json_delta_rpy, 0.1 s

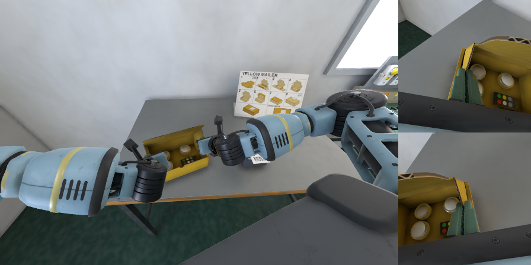R 542 -200 146, 82 3 -57, 2 -100 -3, 2. L 528 30 152, 82 7 -57, 10 -100 2, 2. Base. Head -22 42. Camera 175 -32 553, 69 -28 -67, -38 -93 0

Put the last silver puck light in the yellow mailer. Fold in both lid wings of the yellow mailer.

{"right": {"grip": 0.00}, "left": {"grip": 0.00}}
